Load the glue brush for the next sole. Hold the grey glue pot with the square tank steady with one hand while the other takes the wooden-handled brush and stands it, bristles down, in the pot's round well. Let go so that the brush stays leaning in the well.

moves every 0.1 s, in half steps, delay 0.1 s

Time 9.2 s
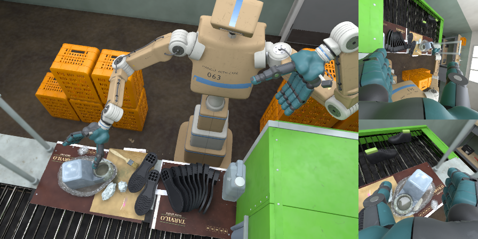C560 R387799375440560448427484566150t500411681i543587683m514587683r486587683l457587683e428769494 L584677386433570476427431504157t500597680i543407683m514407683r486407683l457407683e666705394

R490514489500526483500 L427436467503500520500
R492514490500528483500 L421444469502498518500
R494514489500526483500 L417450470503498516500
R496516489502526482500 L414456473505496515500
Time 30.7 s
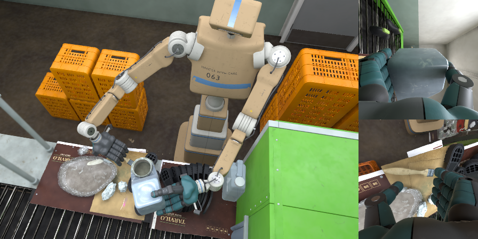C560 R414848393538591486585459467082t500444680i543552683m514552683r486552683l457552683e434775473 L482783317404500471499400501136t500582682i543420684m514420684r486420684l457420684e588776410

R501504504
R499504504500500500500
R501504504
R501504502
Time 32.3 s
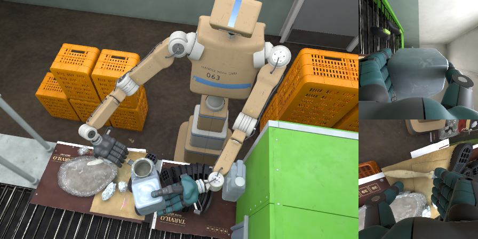C560 R413855393538591486585460467081t500445680i543552683m514552683r486552683l457552683e437776469 L483784317404501471498400502136t500582682i543420684m514420684r486420684l457420684e588776410

hold
hold
R507492513
R512490521
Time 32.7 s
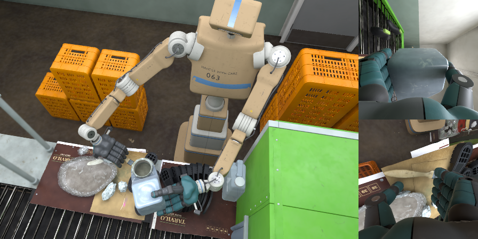C560 R413855393538591486585459467082t500445680i543552683m514552683r486552683l457552683e437776469 L483784317404501471498400502136t500582682i543420684m514420684r486420684l457420684e588776410

R515490531
R518492534
R519494536
R521494535
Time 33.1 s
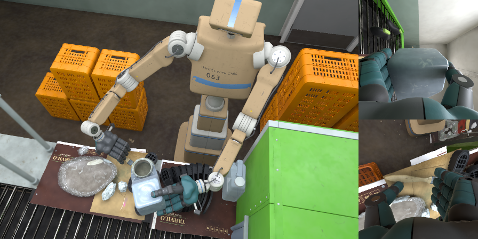C560 R416854399538591486585460467082t500445680i543552683m514552683r486552683l457552683e435777477 L483784317404501471498400502136t500582682i543420684m514420684r486420684l457420684e588776410

R525496534
R527496533
R528496530
R529494528
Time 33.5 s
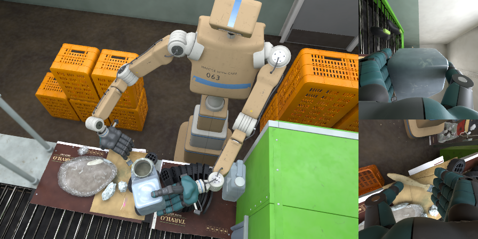C560 R421854405538591486585460467082t500445680i543552683m514552683r486552683l457552683e434778487 L483784317404501471498400502136t500582682i543420684m514420684r486420684l457420684e588776409

R532496525
R535496522
R536496519
R536496517
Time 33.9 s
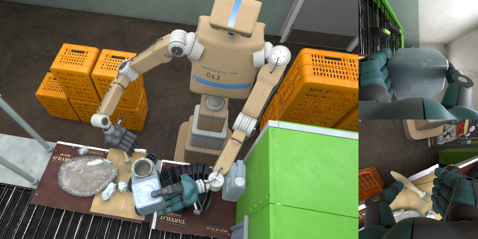C560 R428854410538591486585460467082t500445680i543552683m514552683r486552683l457552683e435779495 L483784317404501471498400502136t500582682i543420684m514420684r486420684l457420684e588776409

R537496515
R540496511
R541496507
R537496504498500501500
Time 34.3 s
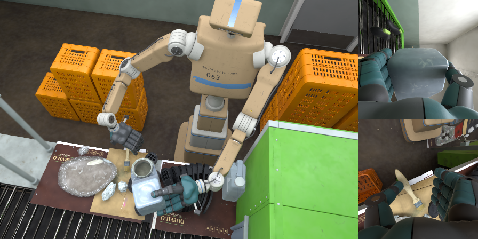C560 R435855412538591486585459467082t500445680i543552683m514552683r486552683l457552683e436780500 L483784317404501471498400502136t500582682i543420684m514420684r486420684l457420684e588776409

R533496503
R529496503
R517494500
R507494502
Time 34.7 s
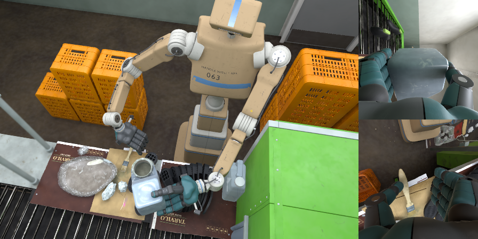C560 R442854412538591485585460467082t500445680i543552683m514552683r486552683l457552683e438782503 L483784317404501471498400502136t500582682i543420684m514420684r486420684l457420684e588776409

hold
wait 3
R501498502 L505492507
hold
hold
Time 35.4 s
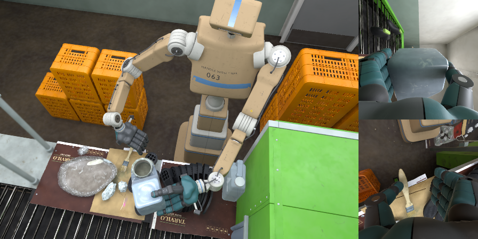C560 R442854412538591485585459467082t500445680i543552683m514552683r486552683l457552683e438782503 L483784317404501471498400502136t500582682i543420684m514420684r486420684l457420684e588776409

hold
R493496511498500494500t500502500i500498500m500498500r500498500l500498500
R486498520493502487500t500508500i500492500m500492500r500492500l500492500
R477502525487504481500t500512500i500488500m500488500r500488500l500488500
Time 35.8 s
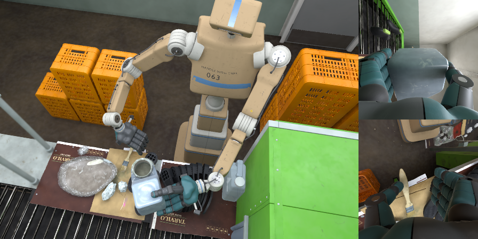C560 R441855413539591485585458468081t500445680i543552683m514552683r486552683l457552683e438781503 L483784317404501471498400502136t500582682i543420684m514420684r486420684l457420684e588776409

R474508524483504476500t500512500i500488500m500488500r500488500l500488500
R475512519482504472500t500512500i500488500m500488500r500488500l500488500
R480518516482506472500t500512500i500489500m500489500r500489500l500489500
R485522512480506473500t500503500i500499500m500499500r500499500l500499500
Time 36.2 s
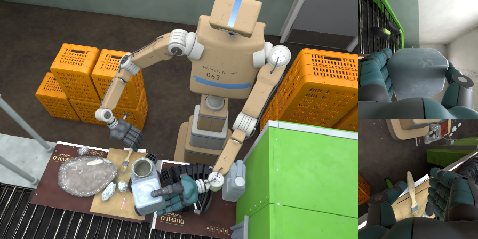C560 R436857417554580474575441471059t500455681i543540684m514540684r486540684l457540684e436778506 L482784317404501471498400502136t500582682i543420684m514420684r486420684l457420684e588776409

R491522510479504471500t500510498i500496499m500496499r500496499l500496499
R494518508482504472500t500504500i500498500m500498500r500498500l500498500
R498516505483504476500t500505499
R501512502486504477500t500511497i500495499m500495499r500495499l500495499
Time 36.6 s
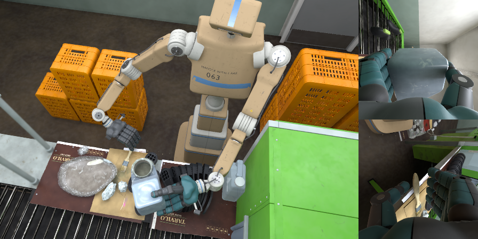C560 R433862418568562461559422479045t500463680i543534683m514534683r486534683l457534683e438782500 L483784317404501471498400502136t500582682i543420684m514420684r486420684l457420684e588776409

R504508501487504481500t500502500i500499500m500499500r500499500l500499500
R504502501490502484500t500507499i500497500m500497500r500497500l500497500
R507494502494502489500t500497502i500501501m500501501r500501501l500501501
R511488500498500494500t500497501
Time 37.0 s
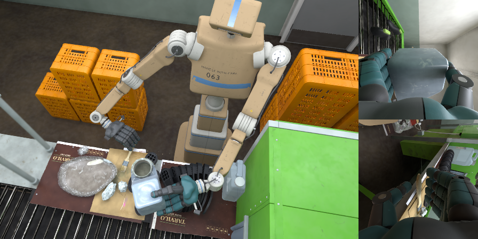C560 R431865418575546454546412487037t500468679i543531683m514531683r486531683l457531683e440785484 L483784317404501470498400502136t500582682i543420684m514420684r486420684l457420684e588776409

Ri500501500m500501500r500501500l500501500
hold
hold
R508490504500500500500
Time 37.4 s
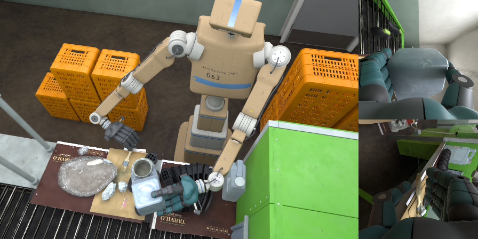C560 R432864418577543453543411488039t500466680i543531684m514531684r486531684l457531684e441784478 L483784317404501471498400502136t500582682i543420684m514420684r486420684l457420684e588776409

hold
Rt500504500i500495500m500495500r500495500l500495500
hold
hold
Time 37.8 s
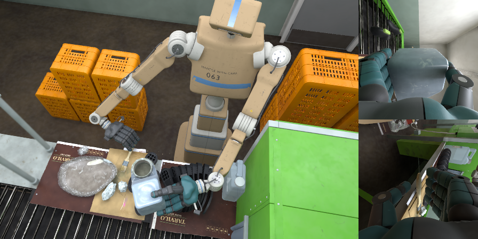C560 R431865417577543453543410488039t500466680i543531683m514531683r486531683l457531683e441783474 L482784317404501471498400502136t500582682i543420684m514420684r486420684l457420684e588776409

Rt500504500i500495500m500495500r500495500l500495500
Rt500504500i500495500m500495500r500495500l500495500
Rt500504500
Rt500504500i500495500m500495500r500495500l500495500
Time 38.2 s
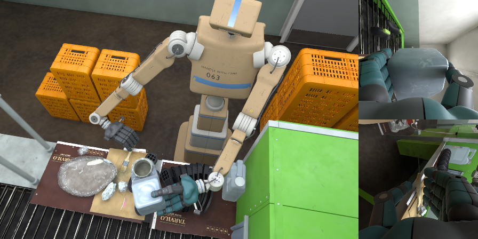C560 R431865418577543453543411488028t500470680i543525683m514525683r486525683l457525683e441783474 L483784317404501471498400502136t500582682i543420684m514420684r486420684l457420684e588776409

Rt500504500i500495500m500495500r500495500l500495500
Rt500504500
Rt500504500i500495500m500495500r500495500l500495500
Rt500504500i500495500m500495500r500495500l500495500
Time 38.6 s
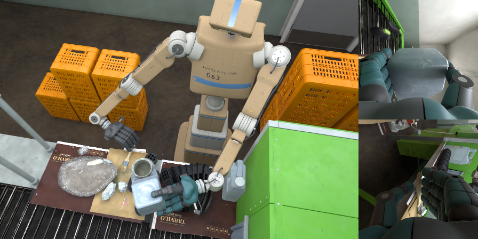C560 R431865417577543453543411488019t500474680i543519683m514519683r486519683l457519683e441783474 L482784317404501471498400502136t500582682i543420684m514420684r486420684l457420684e588776409

Rt500504500
Rt500504500i500495500m500495500r500495500l500495500
Rt500504500i500495500m500495500r500495500l500495500
Rr500501500
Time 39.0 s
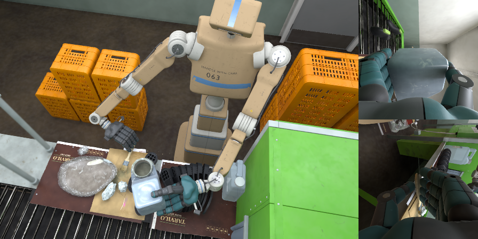C560 R431865417577543453543411488011t500478680i543514683m514514683r486514683l457514683e441783474 L483784317404501471498400502136t500582682i543420684m514420684r486420684l457420684e588776409

Rt500498500i500495500m500495500r500502500l500495500
Rt500501500i500499500m500499500r500499500l500499500
Rt500504498i500498499m500498499r500498499l500498499
Rt500509497i500497498m500497498r500497498l500497498
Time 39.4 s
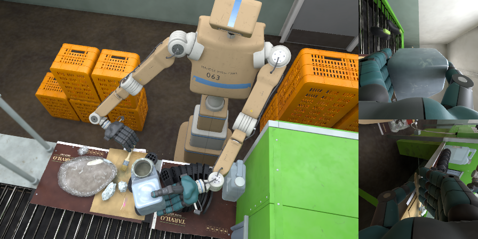C560 R431864417577543453543411488008t500478680i543512684m514512684r486512684l457512684e441783474 L483784317404501471498400502136t500582682i543420684m514420684r486420684l457420684e588776409

hold
hold
Ri500497499m500497499r500497499l500497499
hold
